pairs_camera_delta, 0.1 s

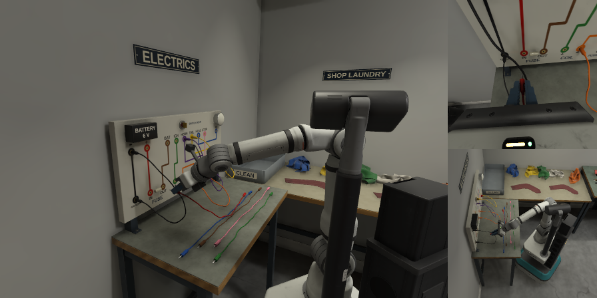R -165 143 801, -68 52 52, 49 -20 85, 10. Base. Camera 492, 0 -97 -23

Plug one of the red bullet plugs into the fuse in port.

position x=-36 y=+19 z=+22 rotation rx=+0.1 ry=-0.1 rz=+0.2 grip=-10 | base forward=+0 left=+0 turn_left=+0.0
